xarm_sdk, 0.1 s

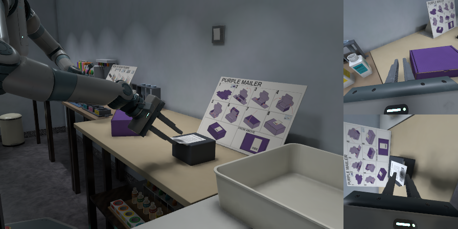R 623 -408 95, 76 19 -62, -60 -15 -78, 31. L 524 249 141, 87 -20 -46, -21 -98 3, 16. Base. Camera 312 -1297 386, 31 92 -22, 95 -32 0
right.set_servo_cartesian([623.2, -408.0, 94.5, -128.5, -0.1, -76.2])
right.set_gripper_position(206)
left.set_servo_cartesian([524.1, 249.1, 141.5, 176.7, -62.8, -9.4])
left.set_gripper_position(108)
base.move(0.0, 0.0, 0.0)

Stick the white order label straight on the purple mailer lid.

right.set_servo_cartesian([623.5, -408.0, 94.9, -128.5, -0.1, -76.2])
right.set_gripper_position(45)
left.set_servo_cartesian([524.0, 249.0, 141.6, 176.6, -62.8, -9.3])
base.move(-0.1, 0.0, 0.0)
